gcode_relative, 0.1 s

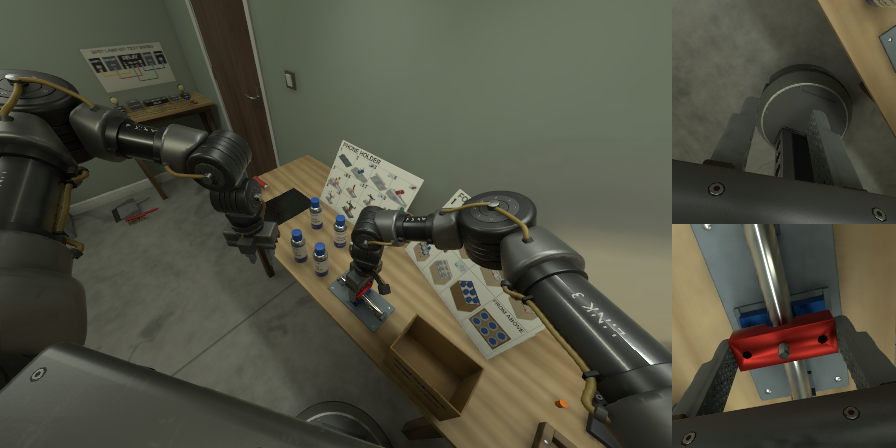R 497 28 63, 0 0 -100, -84 54 0, 75. L 420 289 242, 0 -1 -100, 14 -99 1, 39. Base. Camera 129 20 726, 68 17 -71, 24 -97 0

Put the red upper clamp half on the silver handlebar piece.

T1 G91 G1 X0.7 Y0.1 Z-5.3 A0.0 B0.0 C0.0 S65.5
